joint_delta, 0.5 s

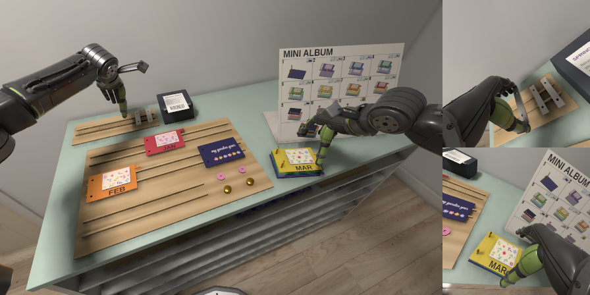R joints 86 60 -83 111 71 -61 48, 512 -205 886, -3 17 -99, 98 18 0, 96, tips 15 -12 123, 24 106 124, 6 106 125, -10 40 66, -21 39 59. L joints 91 45 -88 63 58 -72 50, 651 418 883, -6 9 -99, -87 -49 1, 83, tips 15 1 125, 21 -99 125, 4 -94 126, -12 -93 122, -28 -94 108. Torso joints 307. Base. Head 6 46. Camera 103 9 1277, 69 7 -72, 10 -100 0

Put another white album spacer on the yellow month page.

R529594495438559495309500t500500500i500499500m500500500r500500500l500500500 L568475479655515386604485t501488502i499511501m500500500r500499500l500500500 T498 B500500500
